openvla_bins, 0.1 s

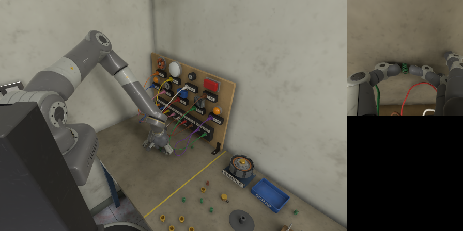R -76 197 1086, 1 65 76, -83 -42 37, 17, tips 0 -22 157, 30 97 176, 0 18 160, -30 95 177. Base. Camera 798, 0 -82 -58

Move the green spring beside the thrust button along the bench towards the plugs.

128 123 125 128 128 128 29 128 128 128 128 128 128 128 128 128 128 128 128 128 128 128
